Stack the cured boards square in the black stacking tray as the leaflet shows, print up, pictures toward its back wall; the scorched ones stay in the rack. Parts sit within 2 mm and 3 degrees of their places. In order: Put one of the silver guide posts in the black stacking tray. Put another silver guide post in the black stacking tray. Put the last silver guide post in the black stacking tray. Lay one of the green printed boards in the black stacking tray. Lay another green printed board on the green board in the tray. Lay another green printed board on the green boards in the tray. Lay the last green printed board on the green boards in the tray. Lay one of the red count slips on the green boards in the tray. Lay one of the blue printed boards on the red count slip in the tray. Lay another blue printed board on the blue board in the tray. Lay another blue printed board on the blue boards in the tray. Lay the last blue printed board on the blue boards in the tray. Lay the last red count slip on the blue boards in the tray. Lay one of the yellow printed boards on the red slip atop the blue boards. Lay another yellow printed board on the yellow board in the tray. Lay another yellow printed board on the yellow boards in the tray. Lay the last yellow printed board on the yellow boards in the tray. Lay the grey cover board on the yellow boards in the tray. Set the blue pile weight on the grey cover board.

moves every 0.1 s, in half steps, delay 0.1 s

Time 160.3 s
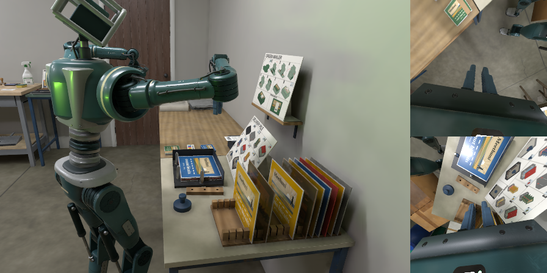C520 R521568517500600500565500576015e520526443 L408568616500600500434500425015e335512599

B500500437
B500500433
B499499429
B499499425
B500500422
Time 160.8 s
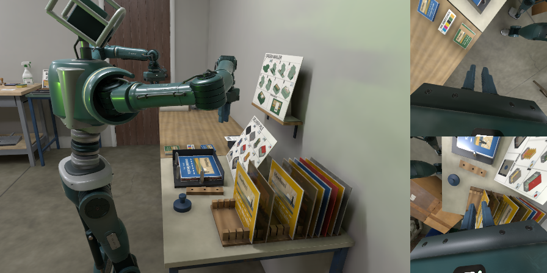C520 R525568486500600500581500559015e507526415 L438568608500600500419500442015e363512609

B500500418
B500500415
B500500414
B500500413
B500500412
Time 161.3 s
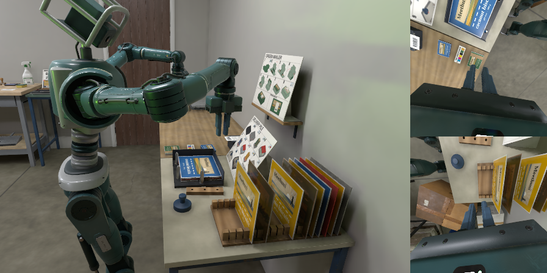C520 R520568447500600500595500532015e482526384 L473568589500600500405500468015e402512612

B500500411
B500500411
B499500412
B499500413
B500500415
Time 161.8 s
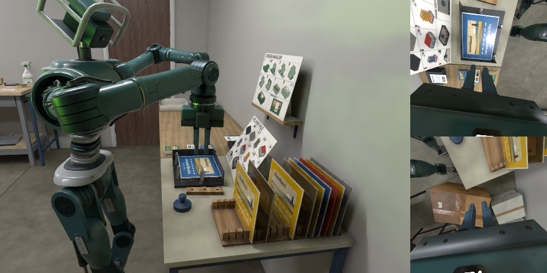C520 R502568408500600500600500501015e446526360 L502568558500600500400500500015e442512603

B500499417
B500499418
B500500421
B500500425
B500500430
